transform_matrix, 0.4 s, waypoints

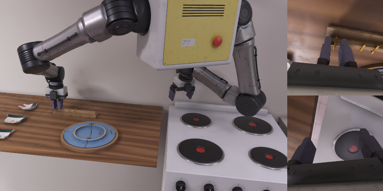R 292 -195 114, 21 3 -98, 1 -100 -3, 94. L 519 379 40, 0 0 -100, -50 -87 0, 20. Base. Camera -875 561 678, 84 -39 -38, -41 -91 5
right matrix: 0.977 0.007 0.212 0.292 0.001 -1.000 0.028 -0.195 0.212 -0.027 -0.977 0.114; gripper: 0.094
left matrix: 0.867 -0.498 -0.001 0.519 -0.498 -0.867 -0.005 0.379 0.001 0.005 -1.000 0.040; gripper: 0.020
base: 0.000 0.000 0.000

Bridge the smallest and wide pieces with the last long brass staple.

right matrix: 0.977 0.007 0.212 0.293 0.001 -1.000 0.029 -0.194 0.212 -0.028 -0.977 0.114
left matrix: 0.868 -0.497 -0.002 0.519 -0.497 -0.868 -0.002 0.379 -0.001 0.003 -1.000 0.037; gripper: 0.000
